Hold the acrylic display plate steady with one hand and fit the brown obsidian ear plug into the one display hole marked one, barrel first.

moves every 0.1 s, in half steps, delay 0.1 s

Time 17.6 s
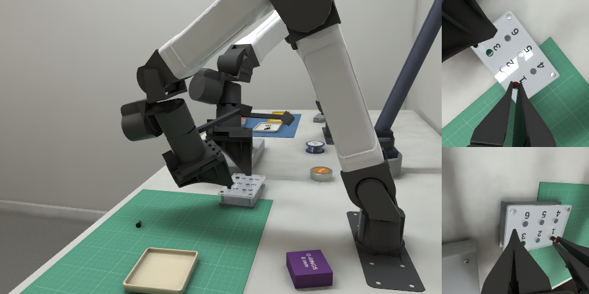C517 R510570420496589455495455411000 L500569406526594522534513407008

L507496515
hold
L507494515505498503500
hold
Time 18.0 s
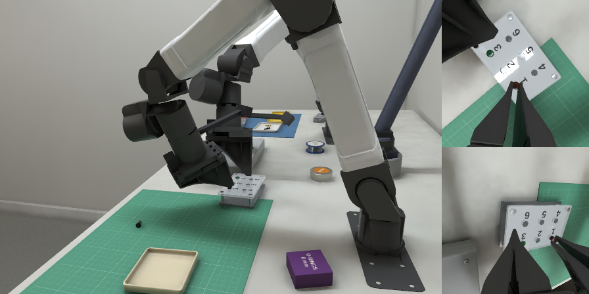C517 R510570420496589455495455411000 L500569406525594523535513407008

hold
L501502504502500500500
L495510495499502496500
L492512493502502491500
L492512493505502487500
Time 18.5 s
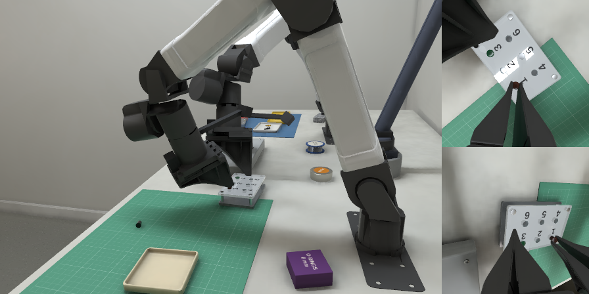C517 R510570420496589455494455411000 L500569406525594523535513407008

L493512495511504477500
L493512497516504472500
L493514497522504469500
L495514497526504468500
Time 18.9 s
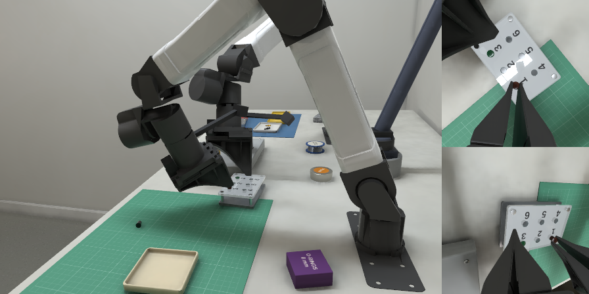C517 R510570420496589455494455411000 L500570406532591525536513408008

L495514497526504470500
L496514499525502474500
L496514499520502481500
L494514499517502486500
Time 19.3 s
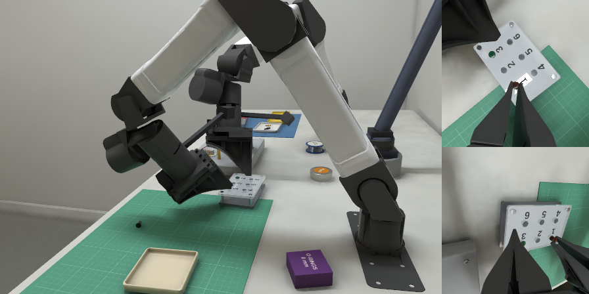C517 R510570420496589455494455411000 L500570405546582534539516409008

hold
L494514499
hold
hold
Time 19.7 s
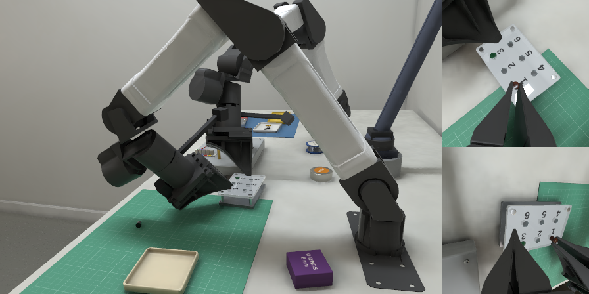C517 R510570420496589455494455411000 L500570405551576540540520411008

L500500500500500500500
hold
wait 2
L500502500500500500512
hold
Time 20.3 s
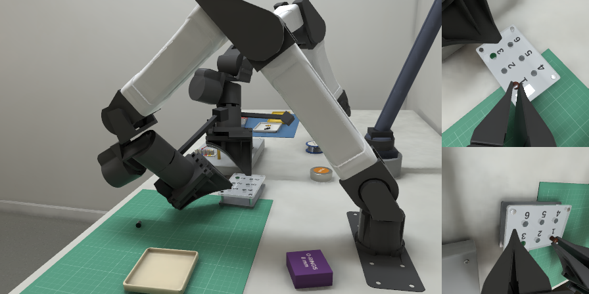C517 R510570420496589455494455411000 L500570405551576540540520411011

L499504496498500500500
hold
hold
hold
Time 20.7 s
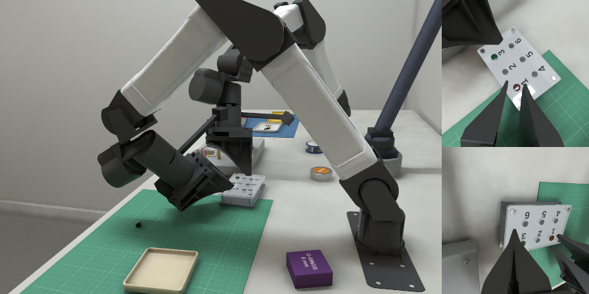C517 R510570420496589455494455411000 L500569406551576541540520411020

R513546520515502493500 L498488500500498502500
R509522512509502496500 L497470503500496502500
R505496503504502501500 L493446495501498504500
R501472496501502504500 L489418486499502506510
R503450495499502504500 L476396477500502518500
R508428498501502504530 L466382468503504532500
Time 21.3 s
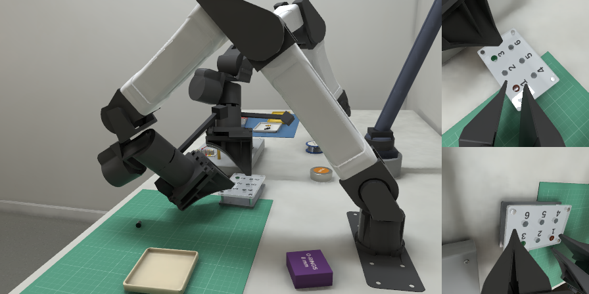C517 R510570420496589454494454411000 L500567405552575540541520411031

R522404507 L460384458506502544500
R536386517501502504500 L461394451504502548500
R553376527500502502500 L461414451504504544500
R565378535 L466434456500504539500
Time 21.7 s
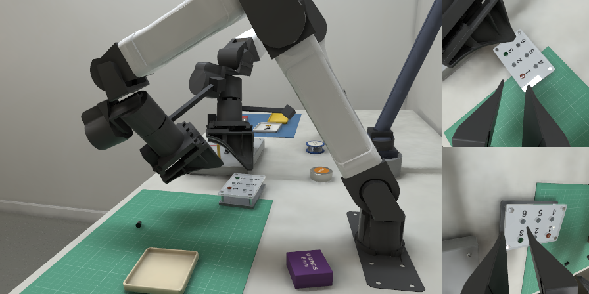C517 R512562421497589455494455411030 L494552401537582543537530412030

R567398536502502500500 L474454467500504529500
R563426535 L487470476498504519500
R554458529
L497482488
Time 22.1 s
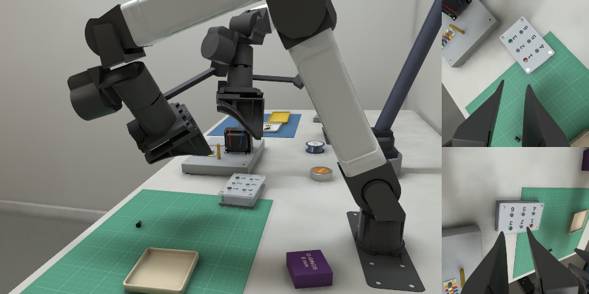C517 R519547425494588453496452412030 L490547398527586544533535412030

hold
hold
hold
hold
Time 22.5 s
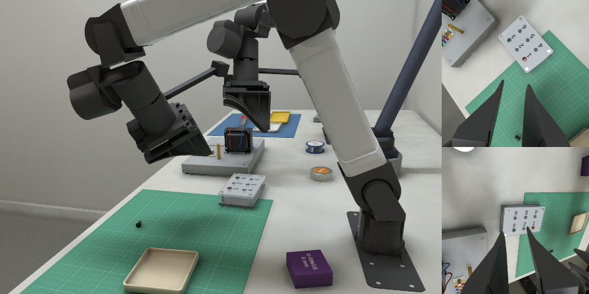C517 R521546426496589454495454411030 L490547397527586544532535412030

hold
hold
hold
hold
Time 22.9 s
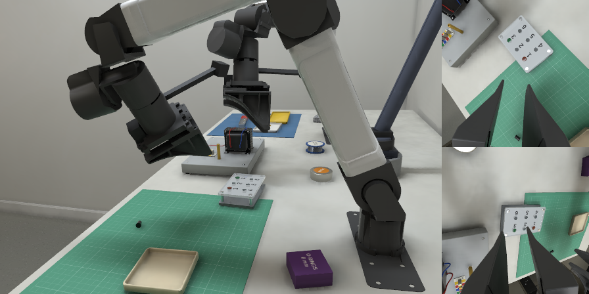C517 R521546426496589455495454411030 L490547397527586544532535412030

hold
hold
hold
hold
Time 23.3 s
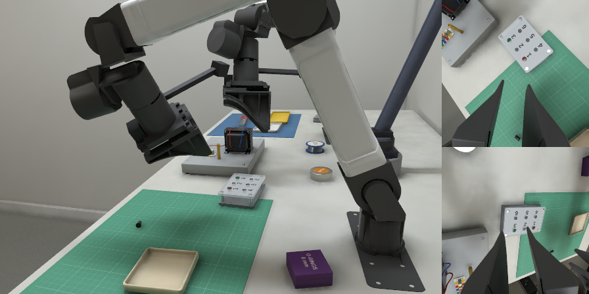C517 R521546426496589455495454411030 L490547397527586544532535412030

done
